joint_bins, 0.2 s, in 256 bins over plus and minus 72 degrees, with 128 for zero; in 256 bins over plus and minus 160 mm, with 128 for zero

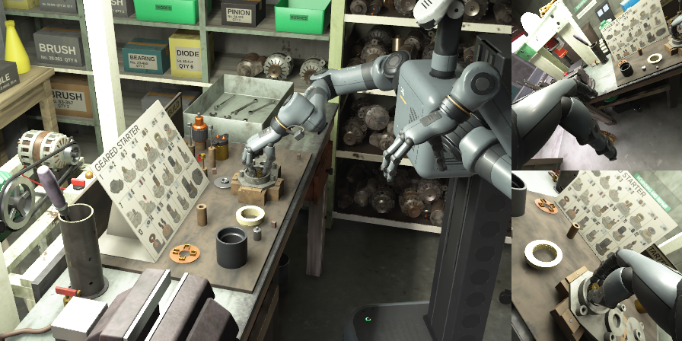R joints 48 51 -58 127 30 -89 76, 533 -77 900, 3 -3 -100, 100 1 3, 14, tips 17 30 124, 25 61 125, 6 62 125, -14 43 56. L joints -40 66 101 139 114 -107 23, 248 423 1176, 0 1 -100, -100 0 0, 96, tips 17 13 122, 29 -106 123, 6 -107 125, -18 -107 121. Torso joints 589. Base. Camera 677 1584 1848, -7 -87 -49, -100 8 -1

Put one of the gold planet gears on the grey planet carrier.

128 128 128 128 128 128 128 51 128 125 128 128 129 128 128 130 128 128 128 128 128 128 128 128 128 128 128 255 128 128 128 128 128 128 128 128 128 128 128 128 128 128 128 128
